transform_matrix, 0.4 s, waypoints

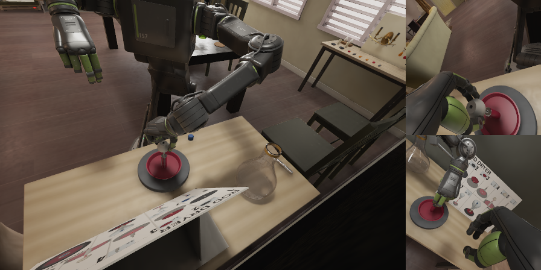R 444 -55 1088, 0 -1 -100, 74 67 -1, 19, tips 15 30 124, 24 64 125, 6 64 125, -10 40 66, -21 39 59. L 481 151 910, 0 0 -100, 47 88 0, 32, tips 15 -21 124, 24 -67 126, 6 -70 125, -10 -43 56, -22 -41 51. Base. Camera 869 276 1379, -70 -1 -71, -15 98 13
right matrix: -0.669 0.743 -0.001 0.444 0.743 0.669 -0.012 -0.055 -0.008 -0.008 -1.000 1.088; gripper: 0.019; thumb: 0.015 0.030 0.124; index: 0.024 0.064 0.125; middle: 0.006 0.064 0.125; ring: -0.010 0.040 0.066; little: -0.021 0.039 0.059
left matrix: -0.880 0.474 -0.004 0.481 0.474 0.880 0.003 0.151 0.005 0.001 -1.000 0.910; gripper: 0.032; thumb: 0.015 -0.021 0.124; index: 0.024 -0.067 0.126; middle: 0.006 -0.070 0.125; ring: -0.010 -0.043 0.056; little: -0.022 -0.041 0.051
base: 0.000 0.000 0.000

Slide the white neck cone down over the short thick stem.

right matrix: -0.669 0.743 -0.001 0.445 0.743 0.669 -0.012 -0.054 -0.008 -0.009 -1.000 1.088; gripper: 0.020; thumb: 0.014 0.029 0.124; middle: 0.006 0.063 0.126
left matrix: -0.877 0.480 -0.009 0.479 0.480 0.877 0.004 0.151 0.010 0.000 -1.000 0.904; gripper: 0.018; thumb: 0.016 -0.033 0.122; index: 0.023 -0.061 0.124; middle: 0.006 -0.063 0.123; little: -0.021 -0.041 0.051
